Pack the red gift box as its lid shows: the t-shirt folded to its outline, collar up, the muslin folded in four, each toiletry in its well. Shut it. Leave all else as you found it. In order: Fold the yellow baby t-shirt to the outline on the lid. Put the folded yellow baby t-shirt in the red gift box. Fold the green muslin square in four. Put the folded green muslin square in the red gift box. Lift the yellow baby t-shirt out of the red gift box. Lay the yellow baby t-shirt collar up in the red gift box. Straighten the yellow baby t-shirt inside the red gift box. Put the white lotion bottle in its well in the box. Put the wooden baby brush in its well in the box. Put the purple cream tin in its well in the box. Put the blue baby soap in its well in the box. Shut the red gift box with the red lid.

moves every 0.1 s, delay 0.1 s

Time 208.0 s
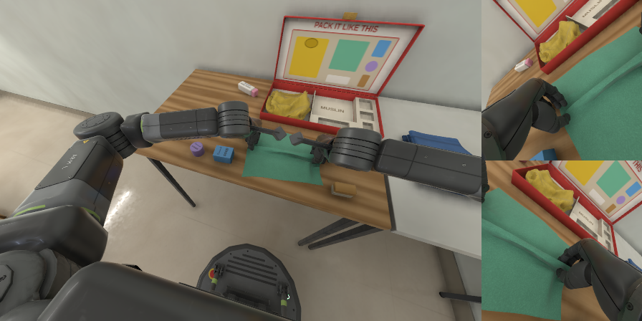C556 R556612319500600500535500594000t515546621i523556625m504556625r487552621l472553609e619560260 L507612338500600500465500406017t515468624i521437625m504434625r487440622l472438609e419571313

Lt500506500i500496500m500498500r500492500l500492500
Lt500509500i500492500m500495500r500491500l500488500
L500501500r500491500l500491500
L500502500r500494500l500495500
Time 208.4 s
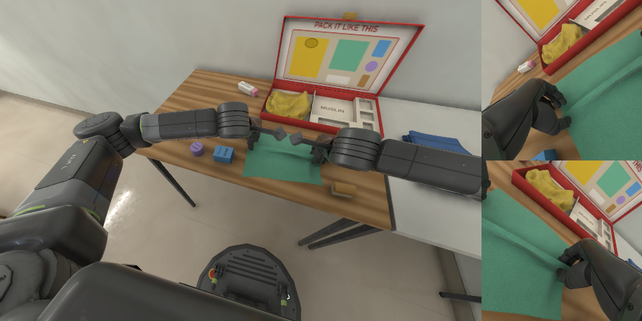C556 R556612319500600500535500594000t515546621i523556625m504556625r487552621l472553609e619560260 L507611338501600503466503406028t515474624i521432625m504431625r487433622l472430609e419571312

L500502499
hold
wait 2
L500500499
L500502499
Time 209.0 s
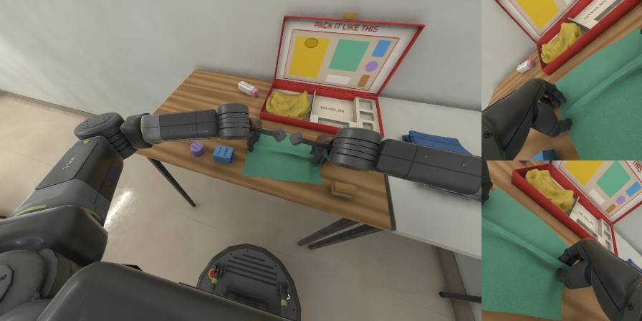C556 R556612319500600500535500594000t515546621i523556625m504556625r487552621l472553609e619560260 L508612338501600503466503406033t515477624i521429625m504429625r487428622l472427609e419572312

L499503500
L499503500
hold
L499502499
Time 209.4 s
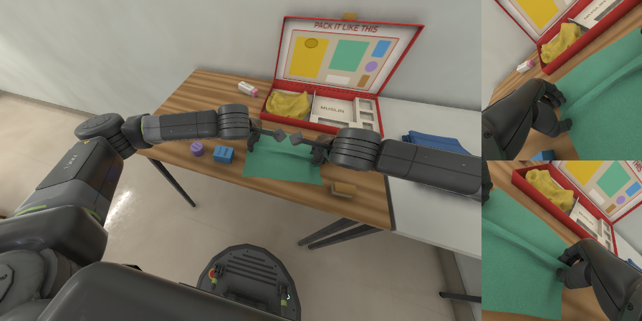C556 R556612319500600500535500594000t515546621i523556625m504556625r487552621l472553609e619560260 L508612339501600503466503406033t515478624i521429625m504429625r487428622l472427609e419572313

L499501499
hold
L499501499t500500501
L498501497
L498501496
L498501495
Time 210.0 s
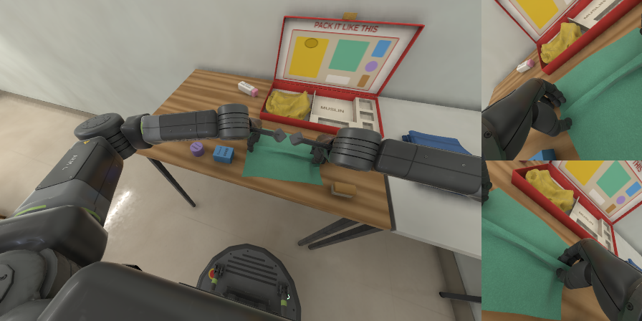C556 R556612319500600500535500594000t515546621i523556625m504556625r487552621l472553609e619560260 L507612338501600503466503406031t515475624i521429625m504429625r487428622l472427609e419572312

L498501495t500503500
L498501495t500504500
L497501495t500505500
L497501495
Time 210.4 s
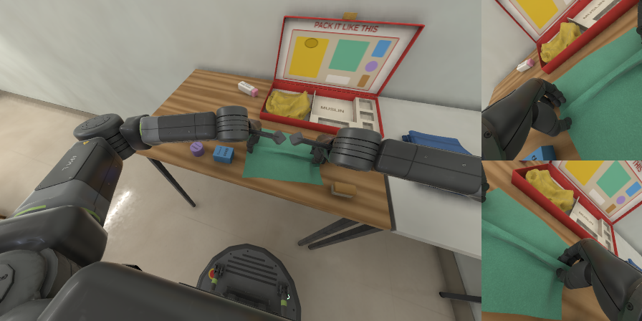C556 R556612319500600500535500594000t515546621i523556625m504556625r487552621l472553609e619560260 L507612337501600503466503406031t515476624i521429625m504429625r487428622l472427609e418572312

L498501495t500504501
L498501495
L498501495t500504501
L498502495
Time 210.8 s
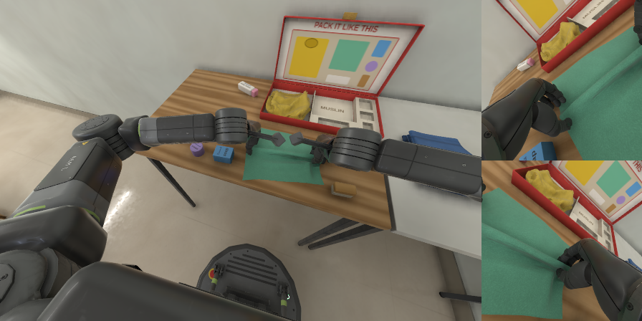C556 R556612319500600500535500594000t515546621i523556625m504556625r487552621l472553609e619560260 L506612335501600503466503406032t515477624i521429625m504429625r487428622l472427609e418572312

L498502496
hold
hold
L499500498
L500498498500501500500t499504500
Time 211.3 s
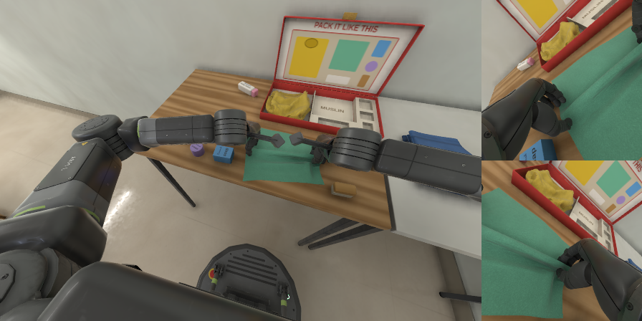C556 R556612319500600500535500594000t515546621i523556625m504556625r487552621l472553609e619560260 L506612334501600503466503406033t515477624i521429625m504429625r487428622l472427609e417572312

L502498498499505501500
L505499498498508501500
L504500499499507501500t500498500
hold
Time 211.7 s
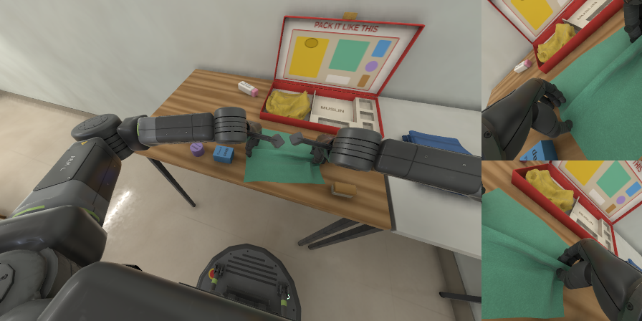C556 R556612319500600500535500594000t515546621i523556625m504556625r487552621l472553609e619560260 L507612334500600501460501408036t515481625i521429625m504429625r487428622l472427609e418572312

L500500499t500497500
hold
Lt500498500
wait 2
L499501500
L499504500t501499499
L499505500499499500500
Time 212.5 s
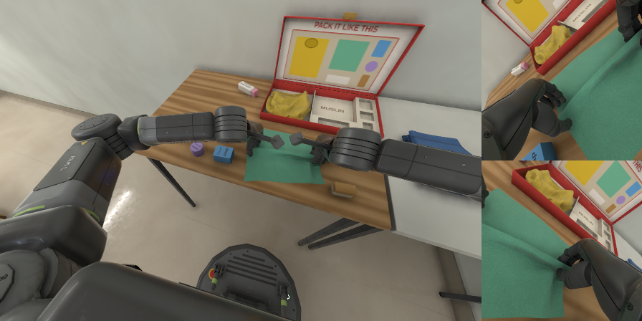C556 R556612319500600500535500594000t515546621i523556625m504556625r487552621l472553609e619560260 L507612334500600501458501409033t515478625i521429625m504429625r487428622l472427609e418572312

hold
L499504499t501498500
L499503499
Lm500499501
L499504499
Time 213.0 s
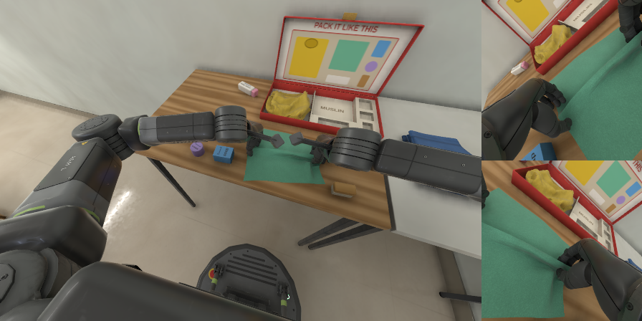C556 R556612319500600500535500594000t515546621i523556625m504556625r487552621l472553609e619560260 L508612334500600500458500409032t515477624i521429625m504430625r487428622l472427609e418572312

Lt501499501m499498501
hold
hold
L499504499t501500500
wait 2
Lt500497500m501500500r500504500l500504500
Lt501493499i500503500m500501500r500506500l500505500
L499503499t501489498i500505499m500503499
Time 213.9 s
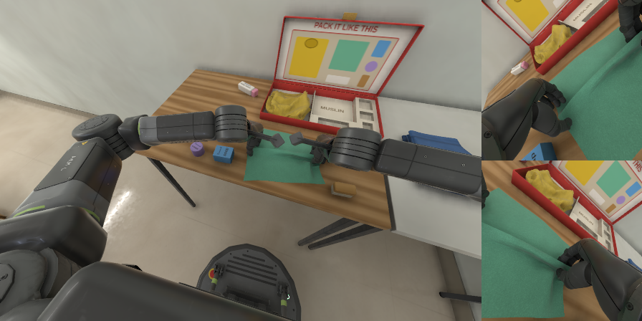C556 R556612320500600500535500594000t515546621i523556625m504556625r487552621l472553609e619560261 L508612334500600500458500409032t515476624i521429625m504430625r487430622l472429609e418572312

Lt501489497
Lt501488497i500507499m500504499r500502500l500502500
L499503498t500493498i500505499
L499503498t500497500i500503500l500502500
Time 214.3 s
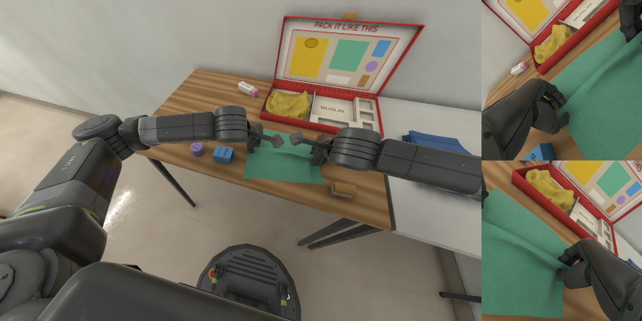C556 R556612319500600500535500594000t515546621i523556625m504556625r487552621l472553609e619560260 L508612334500600500458500409013t516463621i521435624m504433624r487435622l472432609e418572312

L499504498t499502501r500502500l500503500
Lt499505502i500499501m500500501r500502500
Lt499505502r500503500
Lt500504501i500498501r500501500
Lt500505501r500498500l500498500
Lt500507501i500498501m500500501r500496500l500497500
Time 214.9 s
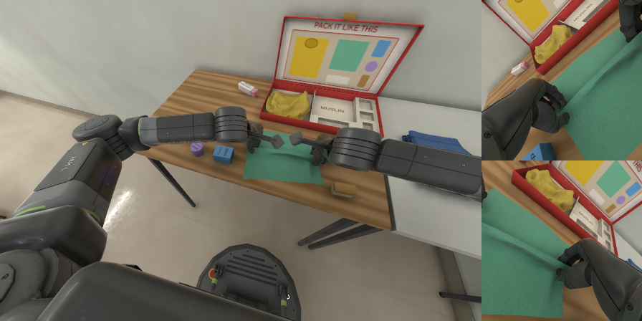C556 R556612319500600500535500594000t515546621i523556625m504556625r487552621l472553609e619560260 L508612334501600501458501409014t515465623i521437624m504435624r487438622l472436609e418572312

Lt499508502
Lt500504501i500496501m500498501r500501500l500501500
Lt500495499i500501500m501500500r500504500l500503500
Lt501486496i500505498m500502499
